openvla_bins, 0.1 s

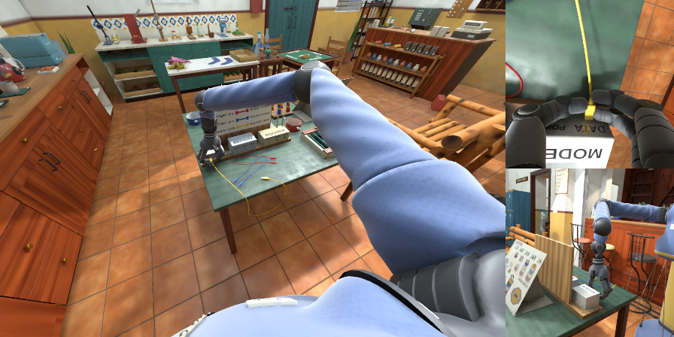R -234 -34 964, -11 73 67, -85 28 -44, 5, tips 0 -14 157, 15 11 159, -15 16 160. Base. Camera 711, 0 -70 -72

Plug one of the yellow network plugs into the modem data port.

128 128 128 128 128 128 1 128 128 128 128 128 128 128 128 128 128 128 128
